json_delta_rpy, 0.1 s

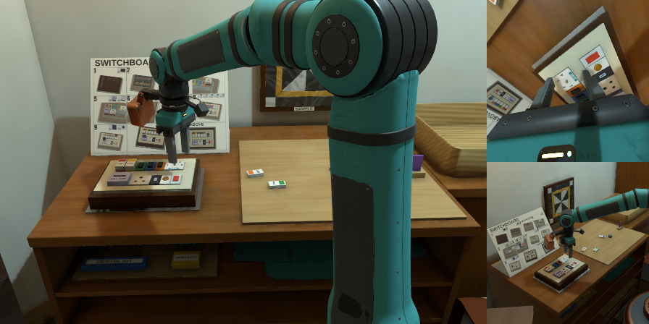R 514 420 875, 0 0 -100, -97 26 0, 55. Camera -379 145 1318, 88 11 -46, 12 -99 -1

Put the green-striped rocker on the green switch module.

{"arm": {"position": {"x": 1.0, "y": -22.8, "z": 0.0}, "rotation": {"roll": 0.3, "pitch": -0.1, "yaw": -7.9}}}
